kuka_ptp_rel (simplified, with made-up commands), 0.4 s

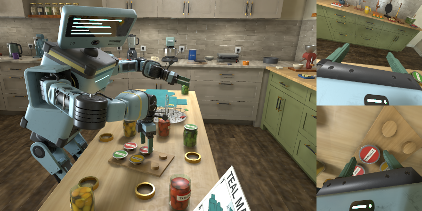R joints 116 44 -100 118 85 -81 41, 434 -177 51, 0 0 -100, 55 -83 -1, 80. L joints 111 66 -86 130 15 -66 -98, 588 286 250, 96 2 -27, 2 -100 0, 110. Torso joints 405. Base. Camera 637 -1065 553, -16 93 -32, 99 17 1

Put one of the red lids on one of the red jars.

R: PTP_REL {A1 -0.93, A2 -0.22, A3 -0.62, A4 0.07, A5 -1.84, A6 0.66, A7 0.58}
R: GRIP(60.7)
